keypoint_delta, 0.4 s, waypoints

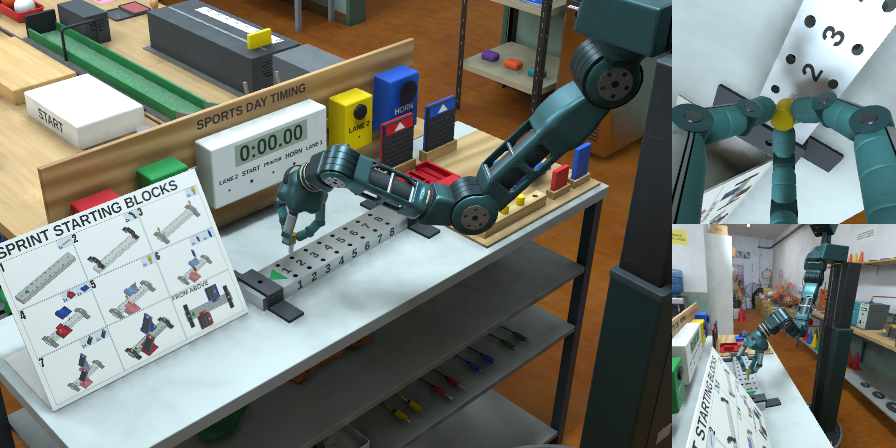R -92 1025 1613, -22 96 16, 63 27 -73, 14, tips 0 -16 150, 13 7 150, -12 7 150. Base. Camera 1132, 0 53 85, 100 0 0

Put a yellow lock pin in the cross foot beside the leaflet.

R436506439523506493509497514t500510495i487492492m513492492 B500500500
